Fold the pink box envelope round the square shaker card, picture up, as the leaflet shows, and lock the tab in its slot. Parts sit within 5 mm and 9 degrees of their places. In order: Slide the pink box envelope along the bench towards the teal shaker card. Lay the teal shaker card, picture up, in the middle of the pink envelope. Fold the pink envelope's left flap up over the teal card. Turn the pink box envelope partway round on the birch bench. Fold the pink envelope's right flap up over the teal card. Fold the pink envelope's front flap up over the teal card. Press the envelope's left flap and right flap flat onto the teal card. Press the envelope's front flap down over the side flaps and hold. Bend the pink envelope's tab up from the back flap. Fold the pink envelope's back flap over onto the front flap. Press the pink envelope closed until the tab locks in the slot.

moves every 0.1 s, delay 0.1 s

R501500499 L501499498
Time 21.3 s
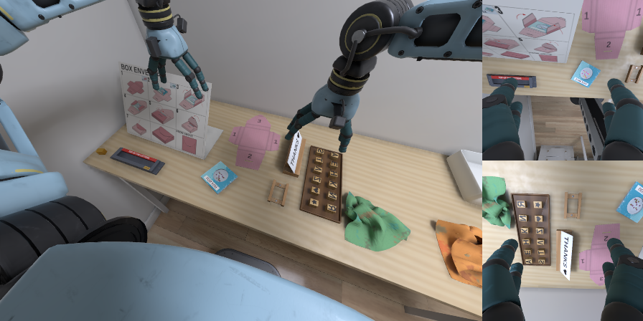C555 R548573321500600500405500531112t519434631i519566631m481566631r481434631e590502259 L458559356500600500595500469112t519566631i519434631m481434631r481566631e406516301

R501497499 L501497498
R500492498e500493501 L501491499e501492501
R500487498e500488501 L500487499e501487501
R500487498e500487501 L500487499e501486501
L500492498
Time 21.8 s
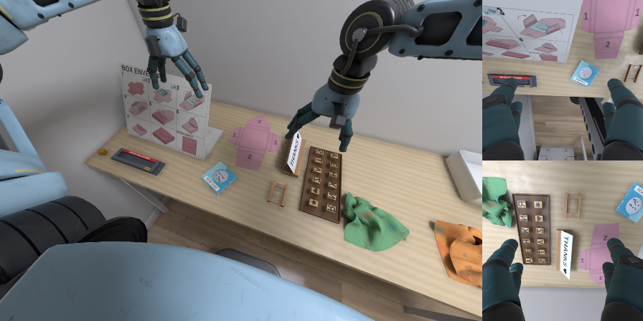C555 R548572321500600500405500531112t519434631i519566631m481566631r481434631e590502258 L458559356500600500595500469112t519566631i519434631m481434631r481566631e406516301

hold
R501499499
hold
hold
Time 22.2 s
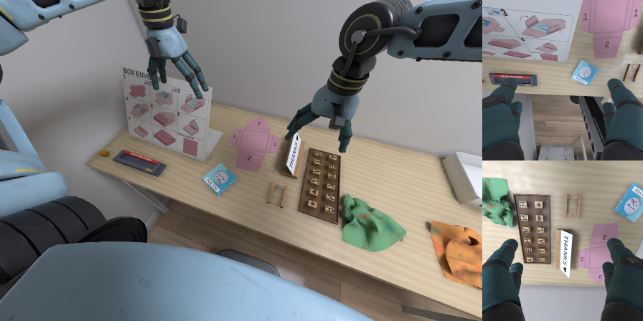C555 R548573321500600500405500531112t519434631i519566631m481566631r481434631e590502259 L458559356500600500595500469112t519566631i519434631m481434631r481566631e406516301

hold
B501499502
B504495512
B509488527
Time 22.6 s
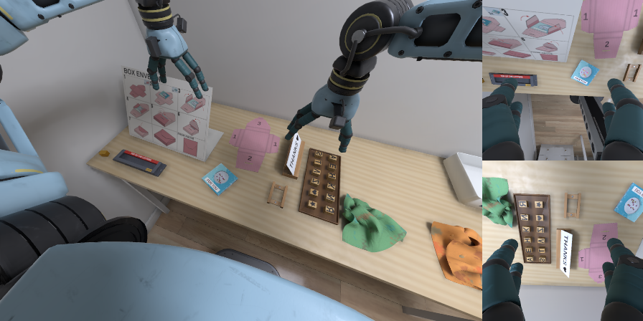C555 R548572321500600500405500531112t519434631i519566631m481566631r481434631e590502258 L458559356500600500595500469112t519566631i519434631m481434631r481566631e406516302

B514481543
B519476555
B522473563
B524471567
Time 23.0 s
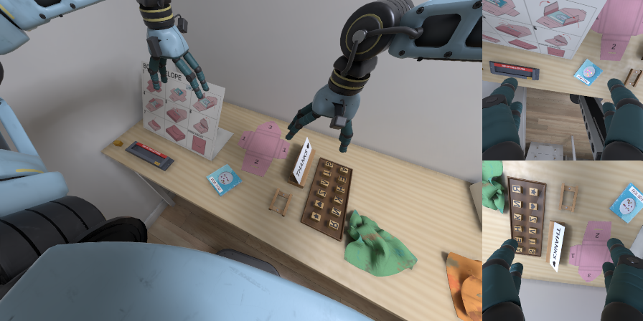C555 R549573322500600500405500531112t519434631i519566631m481566631r481434631e589502256 L459559356500600500595500469112t519566631i519434631m481434631r481566631e407516303

B524471568
B523473565
B521476558
B517480547
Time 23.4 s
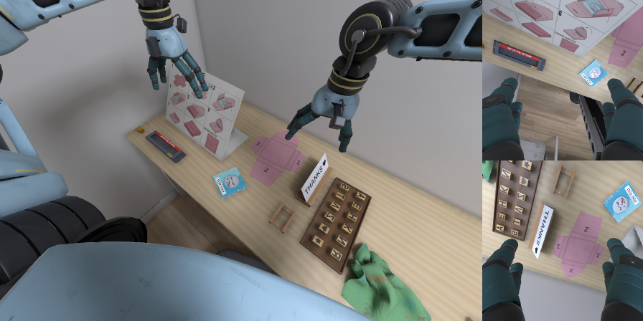C555 R548573321500600500405500531112t519434631i519566631m481566631r481434631e588502256 L458559356500600500595500469112t519566631i519434631m481434631r481566631e406516303

B511486534
B505492518
hold
hold
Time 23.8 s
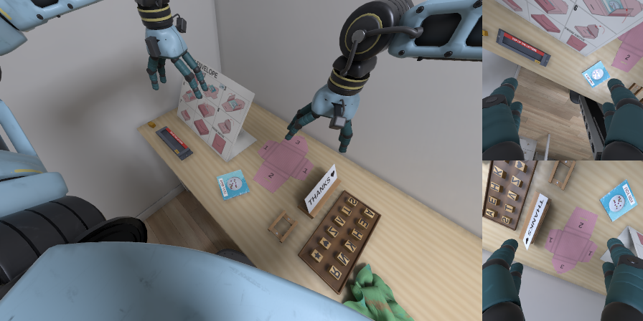C555 R548573321500600499405500531112t519434631i519566631m481566631r481434631e589502258 L458559355500600500595500469112t519566631i519434631m481434631r481566631e405516301

hold
hold
hold
hold
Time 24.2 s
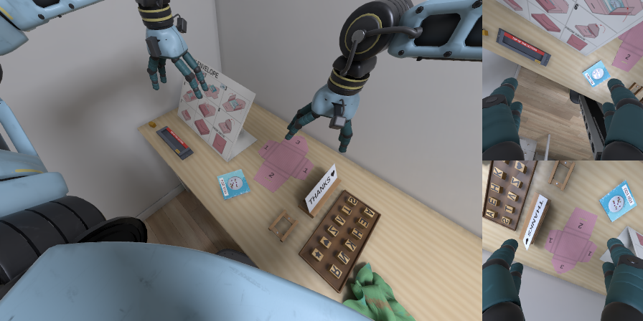C555 R548572321500600500405500531112t519434631i519566631m481566631r481434631e590502259 L458559356500600500595500469112t519566631i519434631m481434631r481566631e406516301

hold
hold
hold
hold
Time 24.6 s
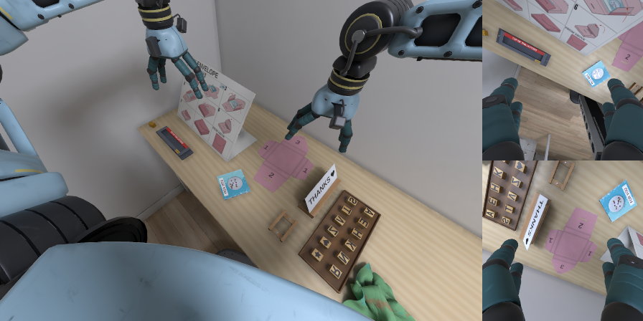C555 R548573321500600500405500531112t519434631i519566631m481566631r481434631e590502259 L458559356500600500595500469112t519566631i519434631m481434631r481566631e406516301

hold
R503499504500488500500t500505500i500495500m500495500r500505500 L506501493500494500500
R506498510500476500500 L512502487500488500500
R509500515499466500500t500505500 L517504482500482500500
R510502517499460500500t500504500i500496500m500496500r500504500 L520506481500479500500
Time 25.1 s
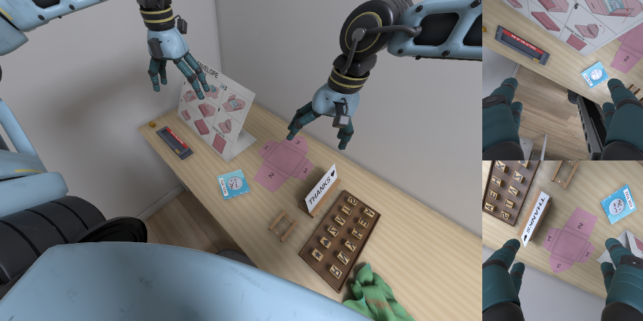C555 R549572323500600499402500520108t519438631i519562631m481562631r481438631e590503260 L460559354500600500597500474112t519566631i519434631m481434631r481566631e406516301

R510506518499456500500t500507502i500489503m500489503r500511503 L522509479500477500500
R510508519499452500500t500502500i500498500m500498500r500502500 L523511478500476500500
R510512520500449500500t500508501i500488502m500488502r500512502 L523514476500474500500
R510516519500447499500t500497499i500504499m500504499r500496499 L524516476500473500500
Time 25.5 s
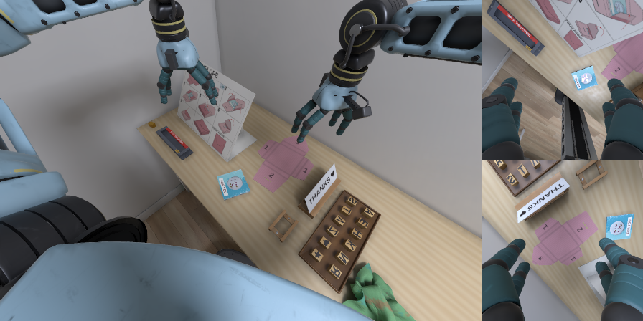C555 R552574329500600498404500471095t519444632i519555633m481555633r481445633e591509265 L467562348500600500600500500112t519566631i519434631m481434631r481566631e406515301

R510520518500444499500t500505501i500491501m500491501r500509501 L525520475500471499500
R509524517500442499500t500496499i500506498m500506498r500494498 L525523475500470499500
R508526516500440499500e497521513 L524526475500469499500
R507528514500439498500e498520511 L523528477499469500500
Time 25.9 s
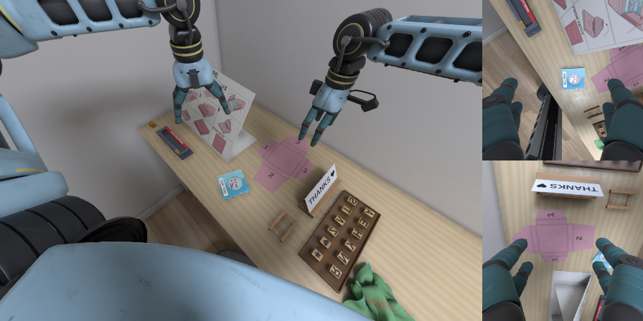C555 R555580336502600498441499419089t519446632i519551633m481551633r481449633e590517270 L475569340500600500595500533112t519566631i519434631m481434631r481566631e408514302

R507530511501438498500i500503499m500503499r500497499e499519509 L522531478499469500500e512500509
R506531509501438498500 L520533479500468500500e513502510
R505531508501437499500 L518535481500468499500e511510513
R504531507501437499500 L517536483500468499500e512510514
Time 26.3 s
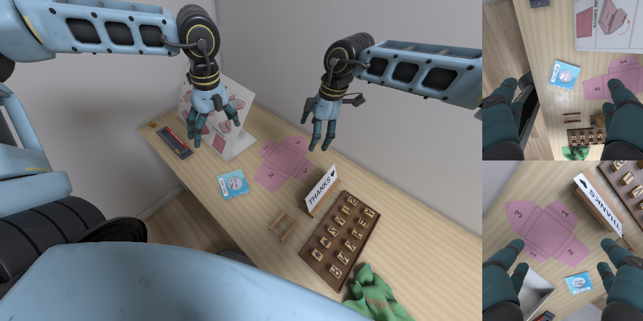C555 R558590341505600500509500400099t519443631i519558631m481558631r481442631e590523273 L482579333499600500577500564112t519566631i519434631m481434631r481566631e412513304

R503532506502437499500 L515537485500468499500
R503533505502438499500 L514538486500468500500e514511514
R503533504502439499500 L512540487500468500500e513515515
R503532503502440499500 L510540488500469500500
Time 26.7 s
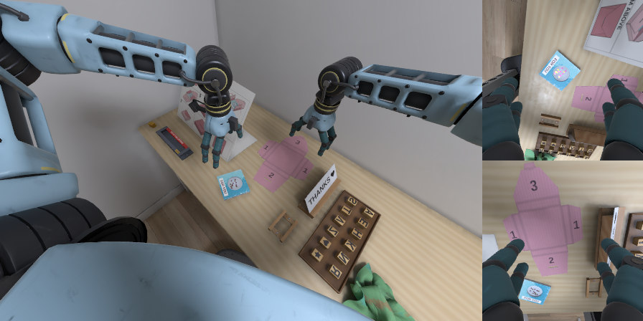C555 R559601344504600504574500432099t519443631i519558631m481558631r481442631e592531275 L488592328500600500547500588112t519566631i519434631m481434631r481566631e417516309

R502531502502442499500 L508540490500470499500
R502530501502444500500 L507539492500471499500e511520513
R502529501502446500500 L505537494500472499500e510521512
R502527501502448500500 L504535495500474500500e509519511
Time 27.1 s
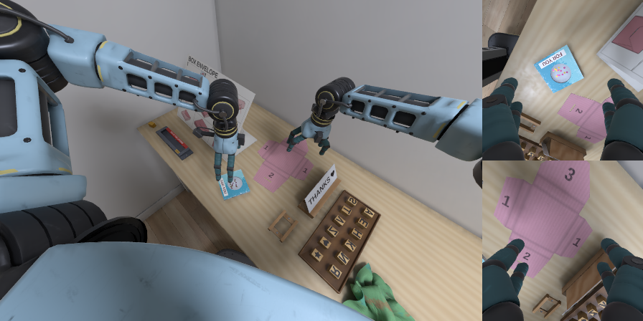C555 R559612345500600508600500494099t519443631i519558631m481558631r481442631e594538275 L491606325500600500513500599112t519566631i519434631m481434631r481566631e421522313

R501525500502451500500 L503533496500475500500e509520510
R501524499502454501500 L502531496501477500500e506523509
R501522499501458501500 L502528497501479500500
R501520500501463501500 L501525498500481500500
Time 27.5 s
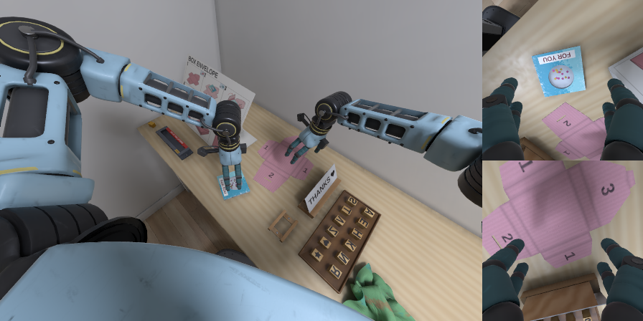C555 R560621345495600508586500551099t519443631i519558631m481558631r481442631e595544275 L492618323500600500483500599112t519566631i519434631m481434631r481566631e424528317

R500518499501475500500 L501523498500487500500
R500515499501487500500 L500520498
R500510499 L500513498
hold
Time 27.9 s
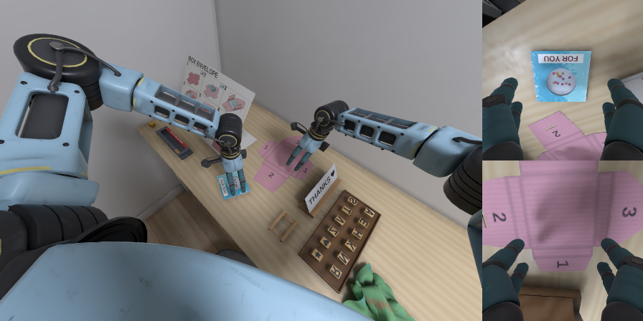C555 R560628345492599507565500576099t519443631i519558631m481558631r481442631e594549275 L492626323499600500467500594112t519566631i519434631m481434631r481566631e426533319

hold
hold
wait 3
R499498498
hold
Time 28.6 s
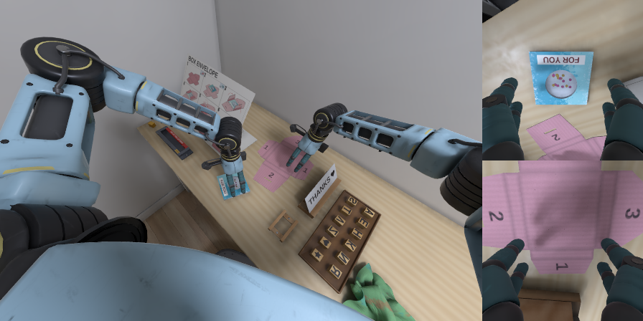C555 R560629346492599507564500577099t519443631i519558631m481558631r481442631e594550275 L492627323500600500467500594112t519566631i519434631m481434631r481566631e426534319

hold
hold
R500509498 L500510497e499510502
R500518498500499500500 L499520496500499499500e500520503
R500523498 L499526496e500523503
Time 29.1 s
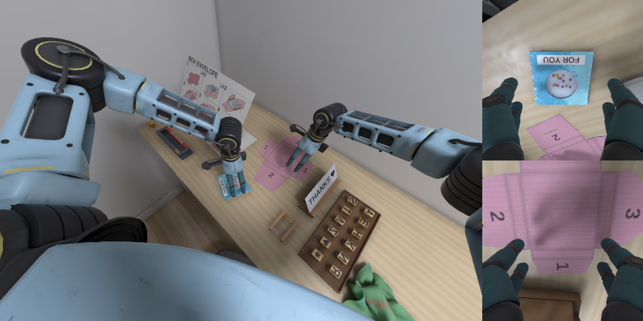C555 R560630345492599507564500577099t519443631i519558631m481558631r481442631e594550275 L492628323500600500467500594112t519566631i519434631m481434631r481566631e426535319

R499522499 L500526498e503520503
R500518499 L500522498e506514503
R500514498 L500517499
R500509498 L500510498
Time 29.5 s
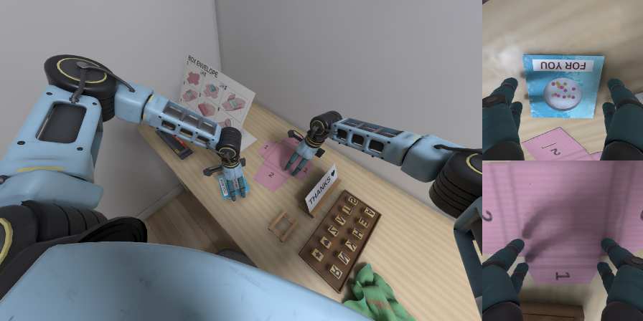C555 R560637345492599506563500577099t519443631i519558631m481558631r481442631e593554276 L492637322500600500466501594112t519566631i519434631m481434631r481566631e427541320

hold
L500501499
hold
hold
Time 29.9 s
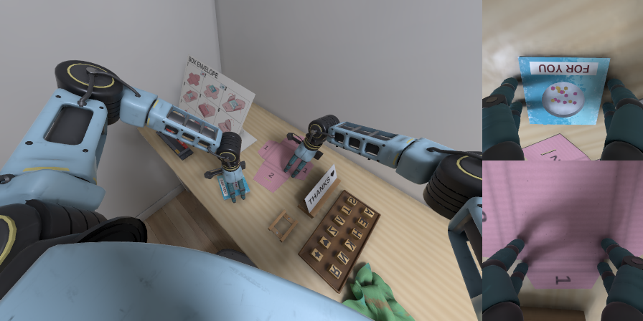C555 R560639345492599507563500577099t519443631i519558631m481558631r481442631e592555276 L492640322500600500466500594112t519566631i519434631m481434631r481566631e428543321

hold
Lt500494500i500506500m500506500r500494500
Lt500488500i500512500m500512500r500488500
Lt500488500i500512500m500512500r500488500
Lt500498501i500504501m500504501r500496501
Lt500496502i500508503m500508503r500493503
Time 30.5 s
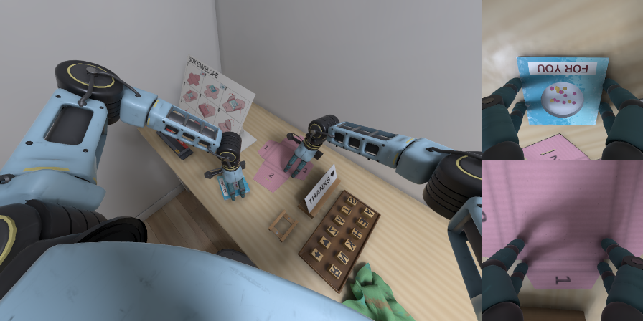C555 R560639345492599507563500577099t519443631i519558631m481558631r481442631e592555276 L492640322500600500466500594101t519558631i519441631m481441631r481559631e428543321

Lt500492503i500514504m500514504r500487504
Li500514503
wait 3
L500500499
L500496499
